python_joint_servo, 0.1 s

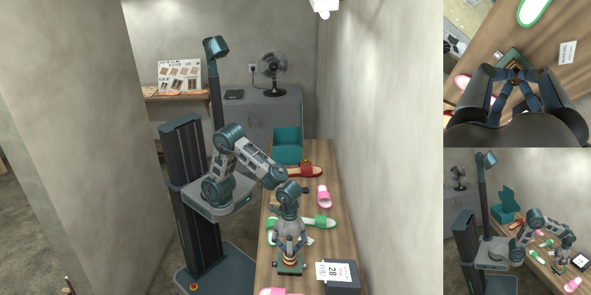R joints 31 -38 12 115 0 52 -32, 542 -39 84, 1 0 -100, 77 63 0, 21, tips 0 -20 156, 16 0 158, 0 20 156, -26 0 158. Torso joints 581. Base. Camera 1125 -752 1073, -69 53 -50, 65 75 -11
arm.servo_j([0.533, -0.671, 0.215, 2.013, 0.008, 0.906, -0.552])
arm.gripper.move(0.021)
arm.move_thumb(0.000, -0.020, 0.156)
arm.move_index(0.016, 0.000, 0.158)
arm.move_middle(0.000, 0.020, 0.156)
arm.move_ring(-0.026, 0.000, 0.158)
torso.move(0.581)
base.move(0.000, 0.000, 0.000)

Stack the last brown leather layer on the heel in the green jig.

arm.servo_j([0.533, -0.669, 0.215, 2.010, 0.010, 0.910, -0.555])
arm.gripper.move(0.006)
arm.move_thumb(0.000, -0.022, 0.155)
arm.move_index(0.015, 0.000, 0.153)
arm.move_middle(0.000, 0.018, 0.154)
arm.move_ring(-0.018, 0.000, 0.153)
